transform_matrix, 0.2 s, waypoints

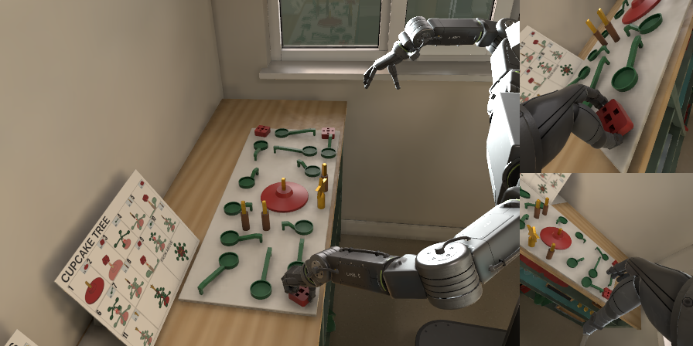R 426 -376 314, 0 0 -100, 100 0 0, 81, tips 13 -10 103, 18 89 104, 3 90 105, -11 90 102, -24 88 86. L 566 284 29, 0 0 -100, -90 44 0, 46, tips 13 -9 104, 20 -68 105, 5 -68 105, -8 -34 53, -17 -33 48. Base. Camera 371 1087 991, 27 -78 -57, -96 -27 -8
right matrix: 0.000 1.000 -0.002 0.426 1.000 0.000 0.001 -0.376 0.001 -0.002 -1.000 0.314; gripper: 0.081; thumb: 0.013 -0.010 0.103; index: 0.018 0.089 0.104; middle: 0.003 0.090 0.105; ring: -0.011 0.090 0.102; little: -0.024 0.088 0.086
left matrix: -0.438 -0.899 -0.003 0.566 -0.899 0.438 -0.002 0.284 0.003 0.002 -1.000 0.029; gripper: 0.046; thumb: 0.013 -0.009 0.104; index: 0.020 -0.068 0.105; middle: 0.005 -0.068 0.105; ring: -0.008 -0.034 0.053; little: -0.017 -0.033 0.048
base: 0.000 0.000 0.000

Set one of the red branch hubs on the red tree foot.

right matrix: 0.000 1.000 -0.001 0.426 1.000 0.000 0.001 -0.376 0.001 -0.001 -1.000 0.314
left matrix: -0.470 -0.883 0.003 0.565 -0.883 0.470 0.003 0.277 -0.004 -0.001 -1.000 0.055; gripper: 0.031; thumb: 0.014 -0.025 0.102; index: 0.019 -0.059 0.104; middle: 0.005 -0.059 0.103; ring: -0.008 -0.034 0.051; little: -0.017 -0.033 0.046
